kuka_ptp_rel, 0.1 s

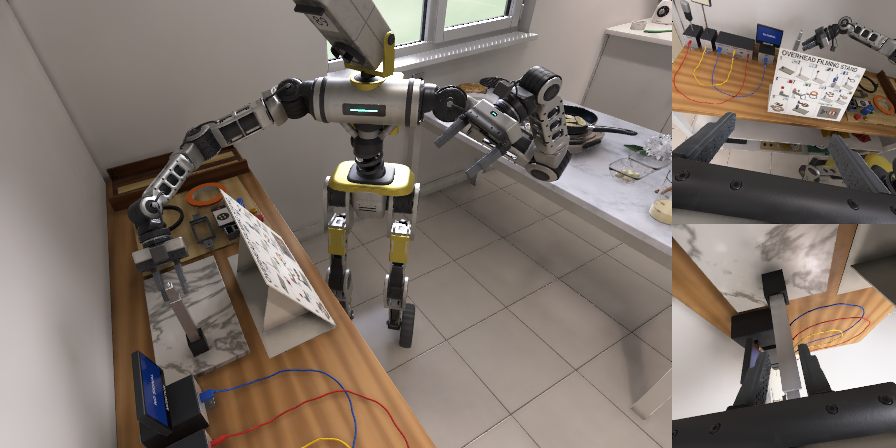R joints 59 57 -61 64 -73 52 129, 604 -368 189, 53 46 -71, -66 75 0, 34. L joints 23 62 26 131 -66 92 -2, 326 237 446, 40 -70 -59, -84 -54 8, 110. Torso joints 475. Base. Camera 1060 170 849, -74 -21 -64, -23 97 -5

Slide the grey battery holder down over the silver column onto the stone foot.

R: PTP_REL {A1 -0.02, A2 -0.01, A3 0.02, A4 -0.07, A5 0.05, A6 0.02, A7 -0.08}
L: PTP_REL {A1 0.07, A2 0.06, A3 -0.10, A4 0.03, A5 0.00, A6 -0.07, A7 0.05}
SET_base({forward 0.0, left 0.0, turn_left -0.24})
